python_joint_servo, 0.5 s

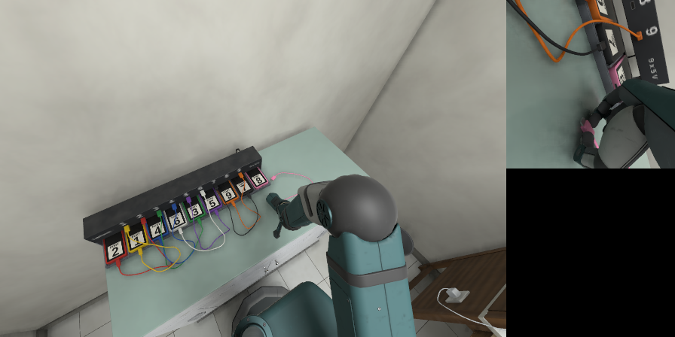R joints -69 47 121 -32 -38, 252 485 -2, 43 7 -90, -16 99 1, 2, tips 18 34 106, 19 58 107, 6 44 64. Torso joints 863. Base. Head 60 55. Camera -24 235 784, 29 50 -82, 87 -50 0
arm.servo_j([-1.212, 0.821, 2.108, -0.559, -0.667])
arm.gripper.move(0.002)
arm.move_thumb(0.018, 0.034, 0.106)
arm.move_index(0.019, 0.058, 0.107)
arm.move_middle(0.006, 0.044, 0.064)
torso.move(0.863)
base.move(0.000, 0.000, 0.000)
head.move(1.046, 0.959)

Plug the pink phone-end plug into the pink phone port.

arm.servo_j([-1.177, 0.812, 2.054, -0.379, -0.144])
arm.gripper.move(0.003)
arm.move_thumb(0.018, 0.033, 0.106)
arm.move_index(0.019, 0.059, 0.108)
